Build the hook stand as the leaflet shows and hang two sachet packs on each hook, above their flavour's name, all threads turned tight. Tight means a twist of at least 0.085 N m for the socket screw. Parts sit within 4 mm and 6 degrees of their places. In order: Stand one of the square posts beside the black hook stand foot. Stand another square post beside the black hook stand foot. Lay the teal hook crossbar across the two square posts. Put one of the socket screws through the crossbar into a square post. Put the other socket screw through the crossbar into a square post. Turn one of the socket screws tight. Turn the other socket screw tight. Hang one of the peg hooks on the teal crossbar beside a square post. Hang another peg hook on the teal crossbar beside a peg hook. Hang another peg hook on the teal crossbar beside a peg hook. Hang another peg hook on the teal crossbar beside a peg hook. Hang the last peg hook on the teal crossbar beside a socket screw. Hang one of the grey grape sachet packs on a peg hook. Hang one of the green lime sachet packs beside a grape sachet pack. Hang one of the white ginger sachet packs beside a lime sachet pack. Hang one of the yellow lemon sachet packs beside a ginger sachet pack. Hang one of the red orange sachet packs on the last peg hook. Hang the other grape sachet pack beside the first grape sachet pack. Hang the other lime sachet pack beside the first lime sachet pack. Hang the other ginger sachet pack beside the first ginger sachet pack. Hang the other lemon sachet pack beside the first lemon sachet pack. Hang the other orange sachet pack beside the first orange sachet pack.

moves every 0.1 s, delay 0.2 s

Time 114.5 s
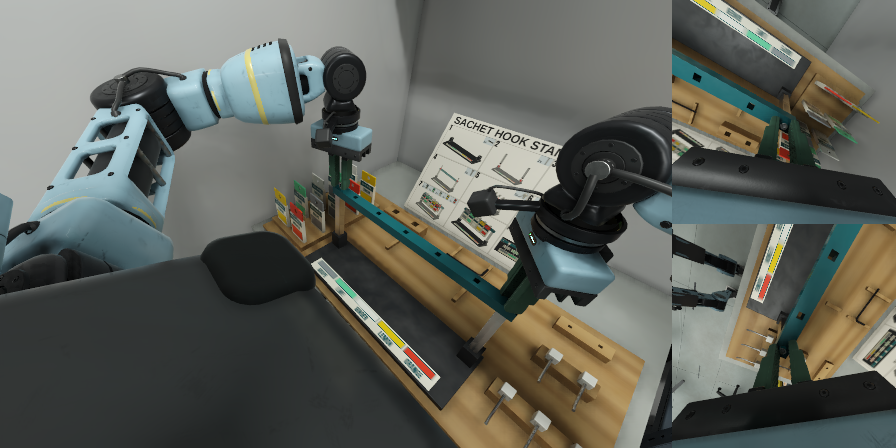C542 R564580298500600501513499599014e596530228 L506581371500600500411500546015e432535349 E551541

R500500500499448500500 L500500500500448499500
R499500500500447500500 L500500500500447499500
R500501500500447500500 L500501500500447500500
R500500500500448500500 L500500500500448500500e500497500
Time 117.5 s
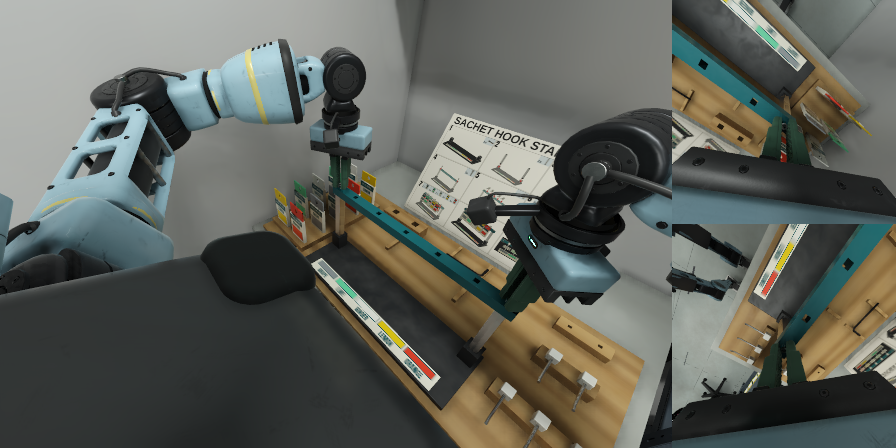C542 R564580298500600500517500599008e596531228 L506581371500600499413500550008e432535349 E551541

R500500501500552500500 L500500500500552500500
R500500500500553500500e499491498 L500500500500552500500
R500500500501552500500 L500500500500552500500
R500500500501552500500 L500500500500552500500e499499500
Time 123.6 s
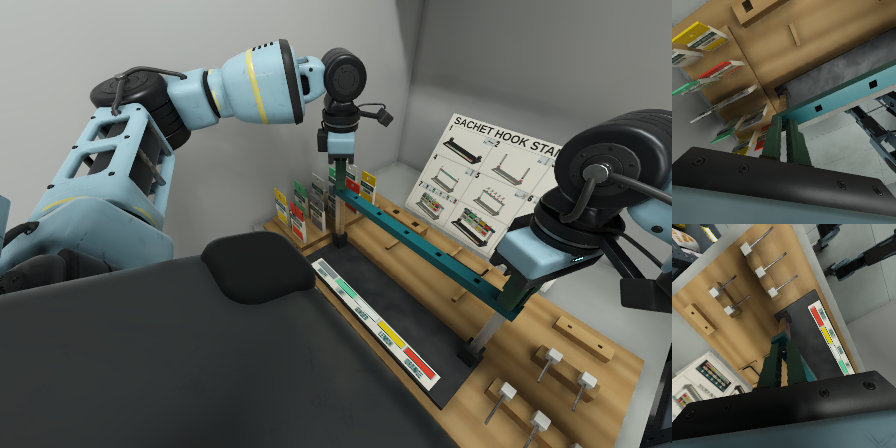C542 R564580298500600501406501466008e596536229 L506581371500600500499500400009e432534349 E551541

R500500500500552501500 L500500500500551500500e501498501
R500500500500552501500 L500500500500552500500
R500500500500552500500 L500500500500552500500
R499500500500552500500 L500500500500552500500
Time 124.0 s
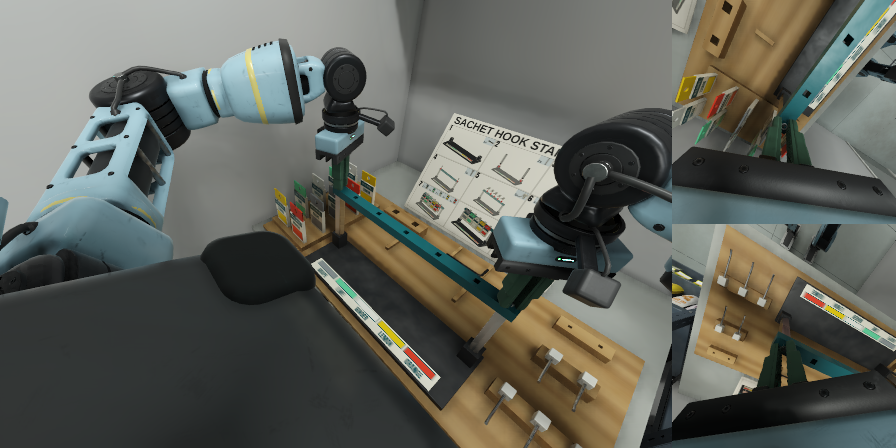C542 R564580298500600501404500527008e596534229 L506581371500600500442500419009e432534349 E551541

R499500500501552500500 L500500500500553500500e499499500
R500500500501552500500 L500500500500552500500
R500500500501552500500 L500500500501552500500
R500500501501552500500 L500500500501552500500
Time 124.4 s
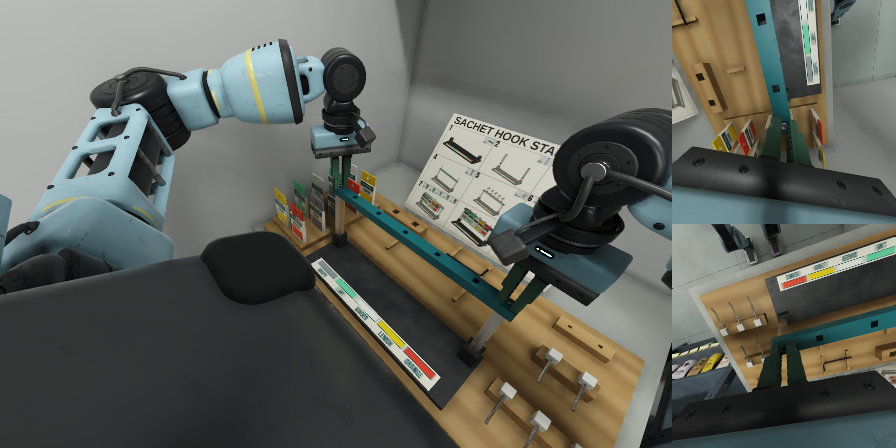C542 R564580298501600500450500587008e596533229 L506581371500600499401500484009e432535349 E551541

R500500501501552500500 L500500501500552500500e502499501
R500500500501553500500 L500500501500552501500
R500500500500553500500e499493499 L500500500500553500500
R500500500500552500500 L500500500500553500500
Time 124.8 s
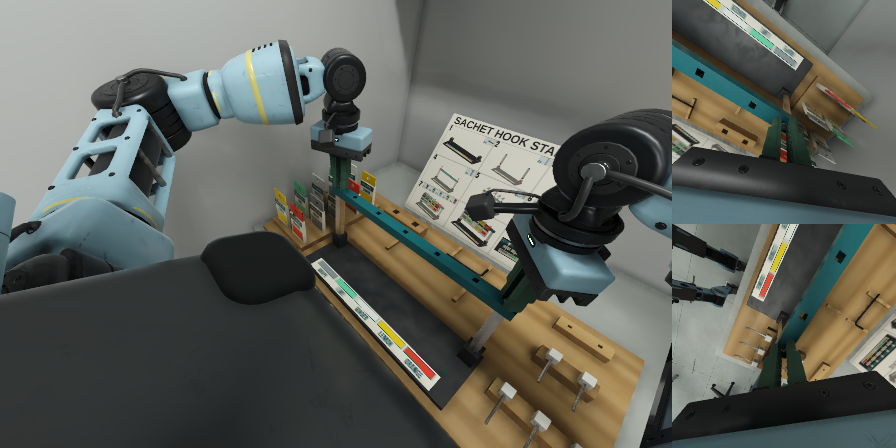C542 R564580298500600501526499597008e596531228 L506581371500600499418500558009e432535349 E551541

R500500500501552500500 L500500500501552500500
R500500500501552500500 L500500500501552500500e499499500
R501500500501552500500 L500500500500552500500
R501500501500552500500 L500500500500552500500
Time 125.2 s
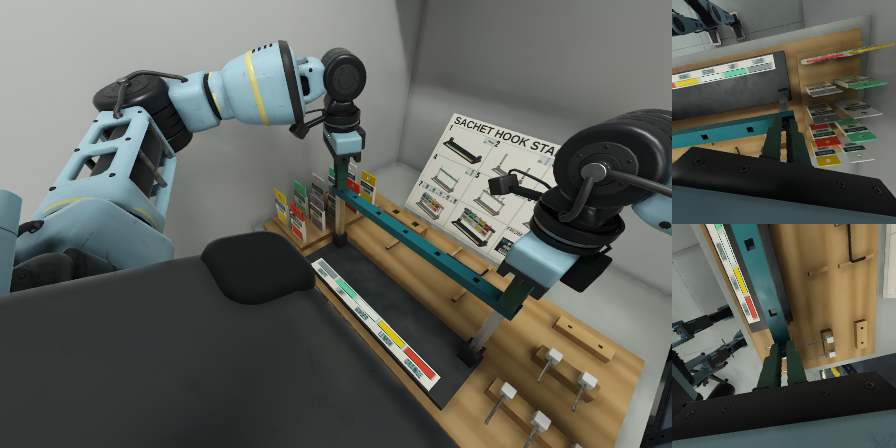C542 R563580298500600501587499550008e596529228 L506581371500600500483500599009e433536349 E551541

R500500501500553500500 L500500500501553500500
R500500500501553500500e498490499 L500500500501552500500e500499500
R500500500501552500500 L500500500500552500500
R501500500500552500500 L500500501500552500500
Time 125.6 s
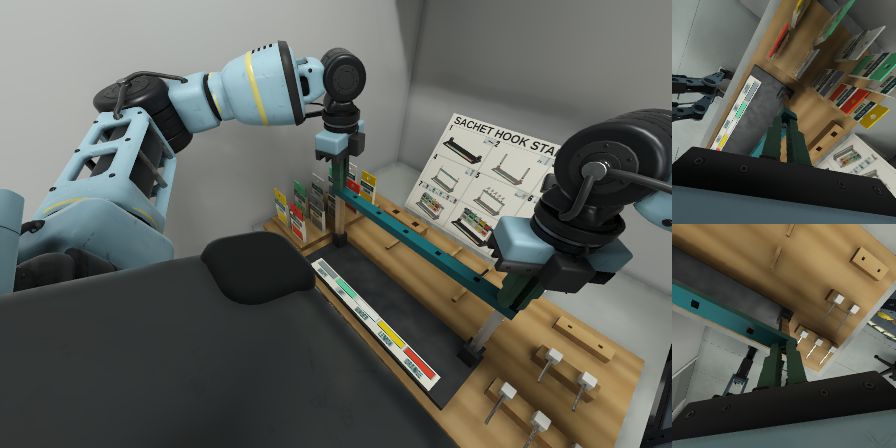C542 R563580298500600500597500474008e595526228 L506581371500600500558500582009e432536349 E551541

R501500501500552500500 L500500501500552500500
R501500500500552500500 L500500500500552500500e499499500
R501500500500553500500 L500500500501553500500
R501500500500553499500 L501500500501553500500
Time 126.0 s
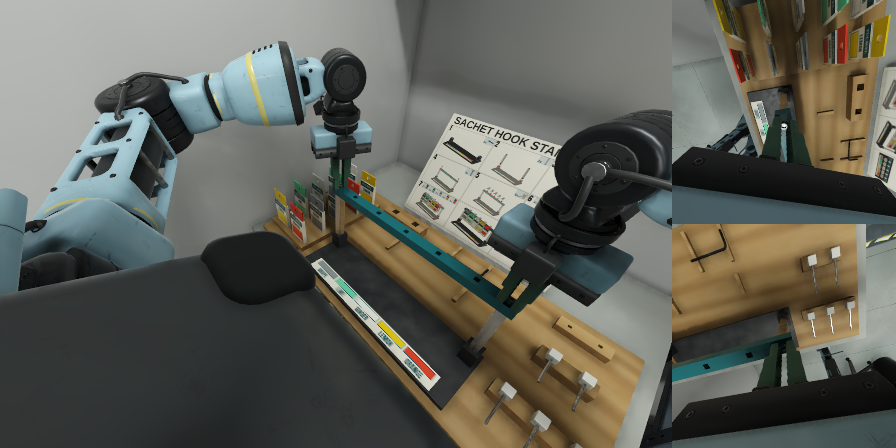C542 R563580298500600501550501414008e594523227 L506581371500600499599500517009e433536349 E551541

R501500501501552499500 L500500500500552500500
R501500500501552500500 L500500500500552500500e500499500
R501500500500552500500 L500500500500552500500
R500500500500549500510 L500500500500549500510
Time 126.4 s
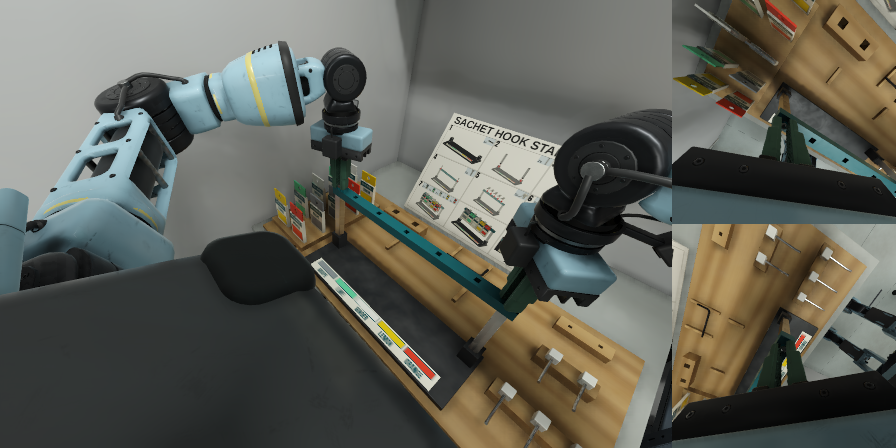C542 R563580298500600501475501403008e593519227 L506581371500600500582500443009e433536349 E551541

R500500500500531500506 L500500501500531500506
R500500500500511500500
hold
R500500500500496500500 L500500499500496500500
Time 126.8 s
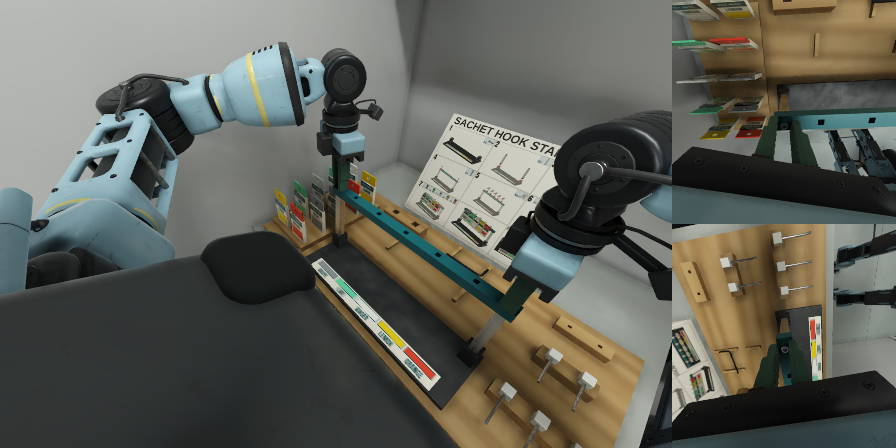C542 R564580298500600501427500432014e592516227 L506582371500600500538500408019e433537349 E551541

R500500500500478500500 L500500499500478500500
R500500500500459500500 L500501500500459500500e500497500
R500500500500450500500 L500501501500450500500
R500500500500448500500e503505499 L500500500500448500500
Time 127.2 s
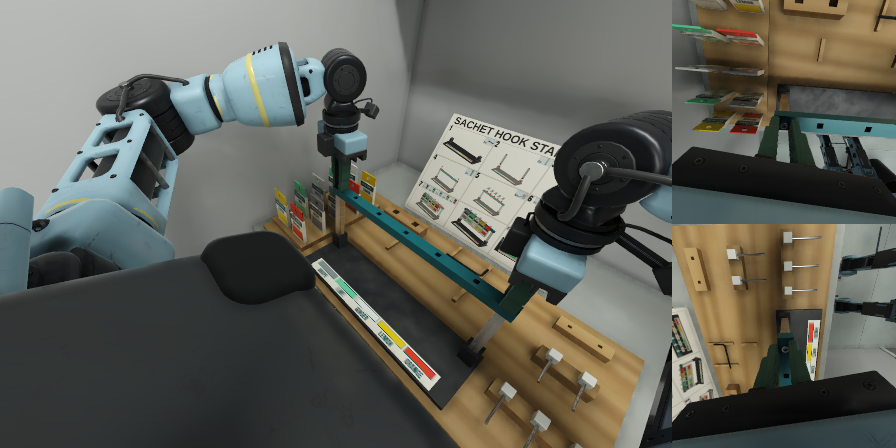C542 R564580298500600501443501418014e592517227 L506582371500600500558500418015e433537349 E551541

R500500500500448500500 L500500500500448500500
R499500500500448499500 L500500500500448500500
R500501500500447500500 L500500500500447500500e500497500
R500501500500447500500 L500500500500447500500
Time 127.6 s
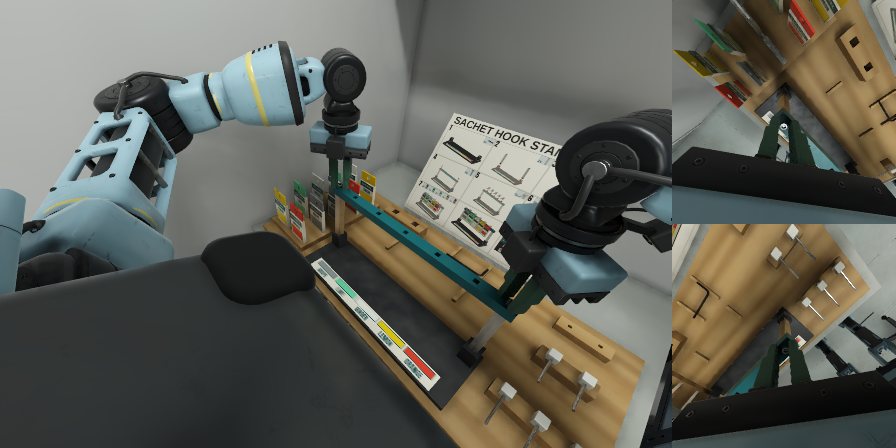C542 R564580298500600501517501401014e593520227 L506581371500600500598500482015e433536349 E551541

R500500500500448500500 L500500500500448500500
R500500500500448500500 L500500500500448500500
R500500500500448500500 L500500500500447500500e500498500
R500500500500447500500 L500500500500447500500
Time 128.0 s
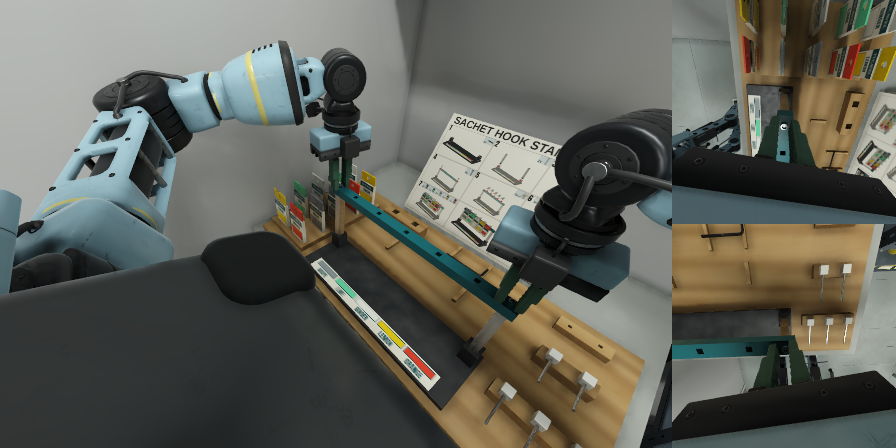C542 R563580298500600501582501442014e594524227 L505581371500600500582500557015e432536349 E551541

R500501500500448499500 L500500500500448500500
R500501500500448500500 L500500500500448500500
R500500500499448500500 L500500500500448500500e500497500
R501500500500447500500 L500500500500448500500
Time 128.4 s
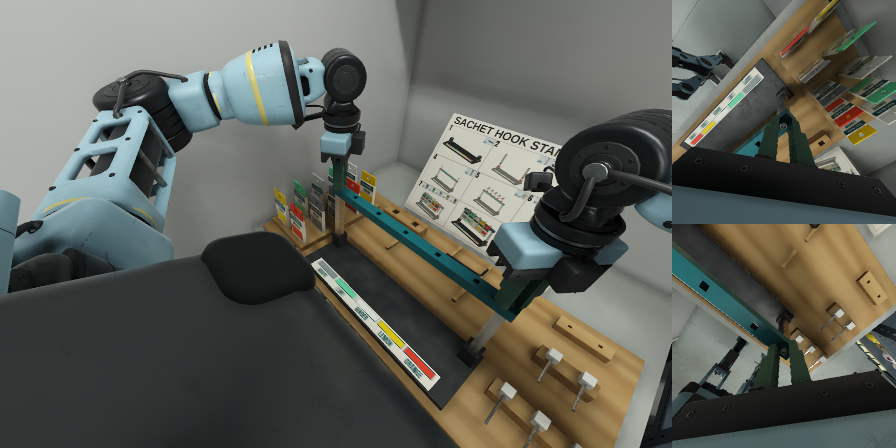C542 R563580298500600501599500517014e595527228 L506581371500600500518500598015e433535349 E551541

R500500500500447500500 L500500500500448499500
R500501500500448500500 L500500500500447499500
R499500500500448500500 L500500500500448500500e500497500
R500500500500448500500 L500500500500448500500
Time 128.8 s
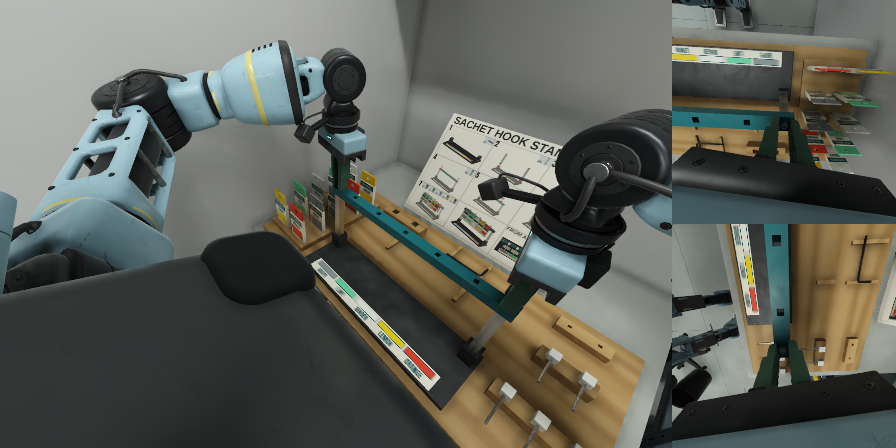C542 R564580298500600501558500582014e596530228 L505581371500600500443500582015e432535349 E551541

R501500500500448500500 L501500500500448500500
R500501500500448500500 L500501500499448500500
R500500500500448499500 L500500500500448500500
R500500500500447499500 L500500500500447500500e499497500
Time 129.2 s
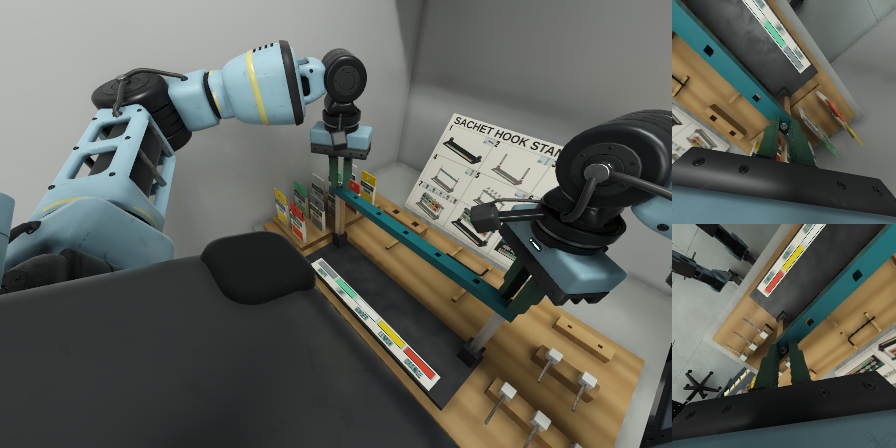C542 R564580298500600501483499599014e596532228 L506582371499600500402499519015e433535349 E551541

R500501500499447500500e499500501 L500500500500447500500
R500501500499448500500 L500500500500448499500
R500500500500448500500 L500500500500448499500
R499500500500448500500 L500500500500448500500
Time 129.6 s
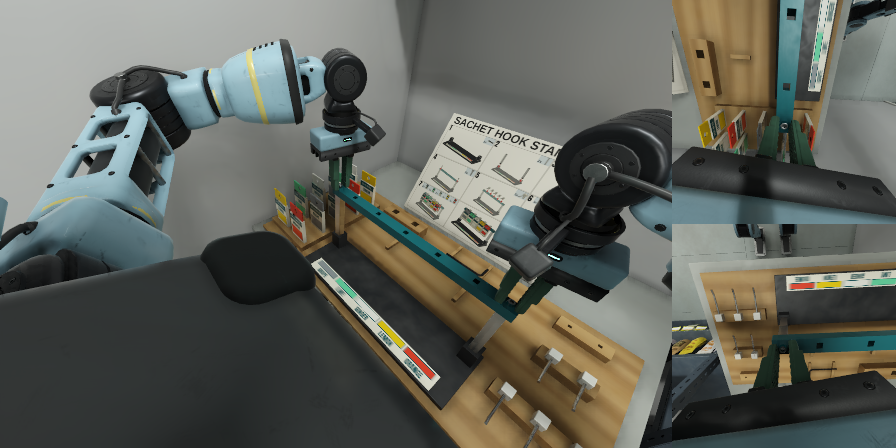C542 R564580298500600501418500558014e596533228 L506582371499600500418499443015e433534349 E551541

R500500500500448500500 L500500500500448500500
R500500500500451499500 L500500500500451500500e500497500
R500500500500469499500 L500500500500469500500
hold
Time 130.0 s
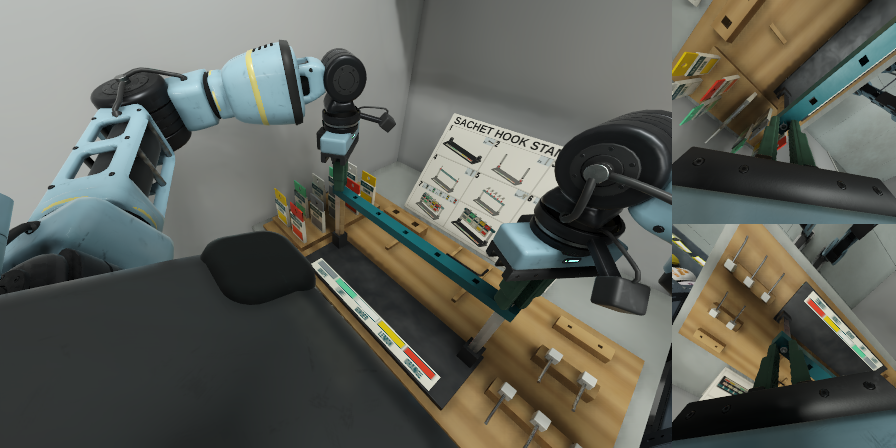C542 R564580298500600501401500484014e596535229 L506582371500600500481500402015e432535349 E551541

hold
R500500500500500500485 L500500500500500500485
hold
hold
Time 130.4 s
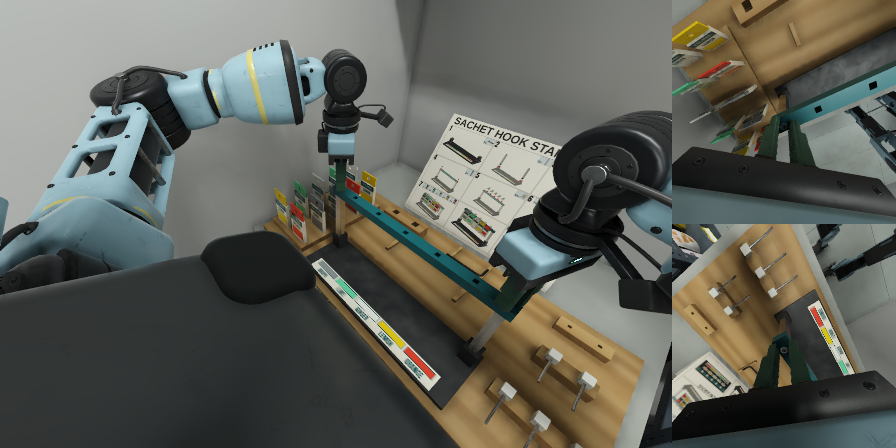C542 R564580298501600501406501466014e596535229 L506582371500600500499500400015e433534349 E551541

hold
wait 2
R501501500500523500500 L500500500500523500500
R501501500500545500500 L500500500500545500500
R500501500500553501500 L500500500500553500500
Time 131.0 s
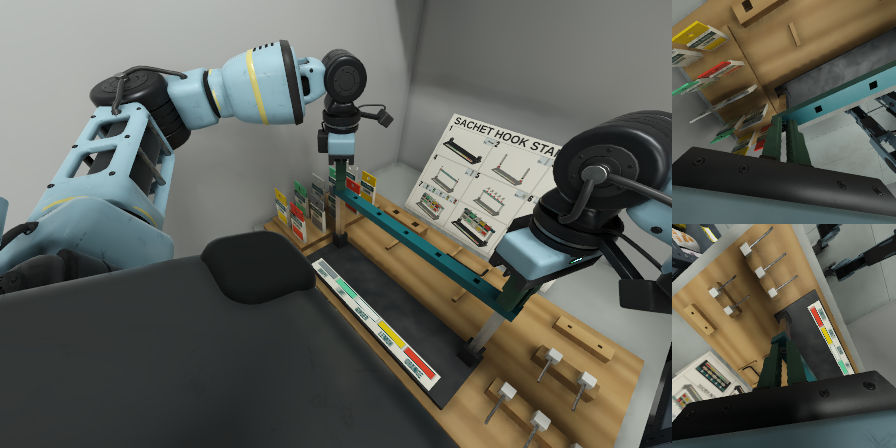C542 R564580298501600501406501466008e596535229 L506582371500600500499500400009e433534349 E551541

R500501500500553500500 L500500500500553500500e501499501
R500501500500553500500 L500500500500553500500
R500501500500553500500 L500500501500553500500
R500501501501553500500 L500500501500553500500
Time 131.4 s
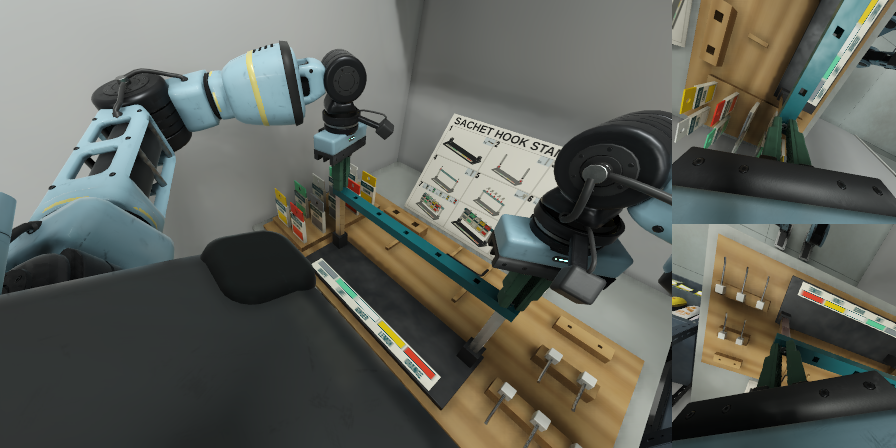C542 R564580298500600501407500537008e596534229 L506582371500600500433500426009e432535349 E551541

R500501501501553500500e500493498 L500500500500553500500e500498500
R500501500500553500500 L500500500501553500500
R500501500500554500500 L500500500501554500500
R500501500501554500500 L500500500500554500500
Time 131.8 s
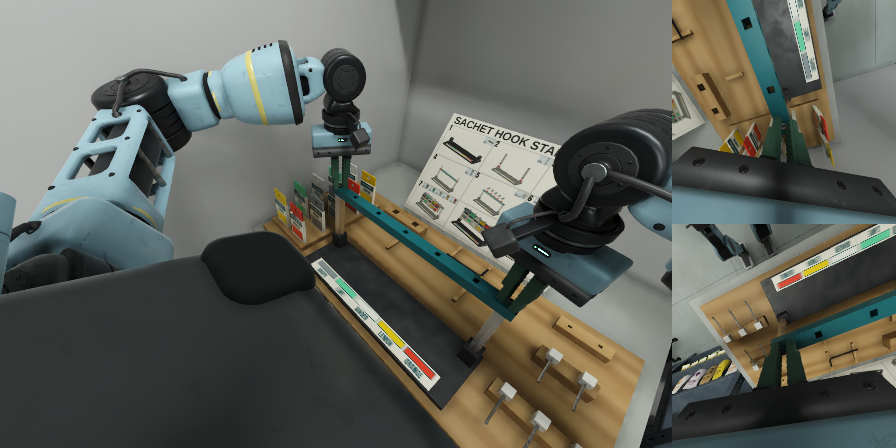C542 R564580298500600501462500592008e596532228 L506582371500600499400500496009e432535349 E551541

R500501500501552500500 L500500501500552500500
R500501500500546500500 L500500501500546501500e502498501
R501500501500540500500 L500500500500540500500
R500500501500536500500 L500500500500537500500
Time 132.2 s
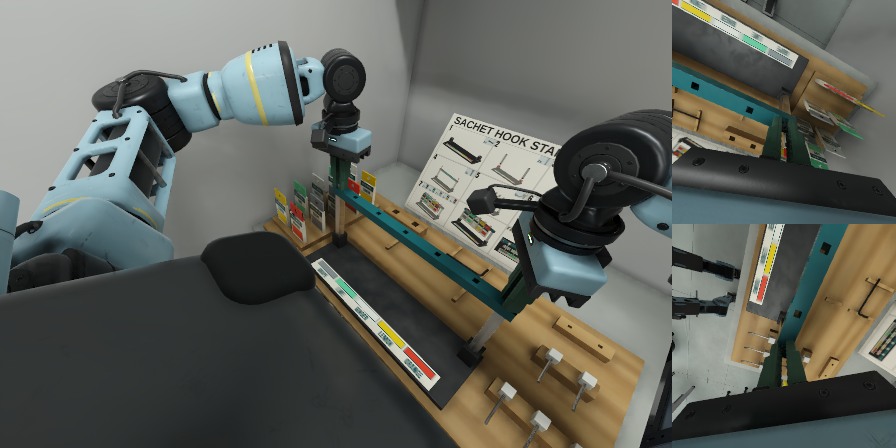C542 R564580298500600501539499592008e596530228 L506582371500600500427500569008e432536349 E551541

R500500501501536500500 L500500500501536500500
R500500500501536500500 L500500500500536500500
R500500500500536500500 L500500500500536500500e500498500
R501500500500536500500 L500500500500536500500
